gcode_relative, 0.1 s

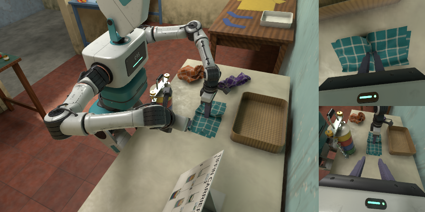R 466 -256 229, 8 70 -71, 99 -11 1, 50. L 513 35 14, 0 0 -100, -8 -100 0, 16. Base. Camera 661 -837 855, -33 67 -66, 92 39 -6

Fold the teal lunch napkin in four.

T2 G91 G1 X0.0 Y0.0 Z0.0 A-0.2 B-0.2 C0.0 S11.2
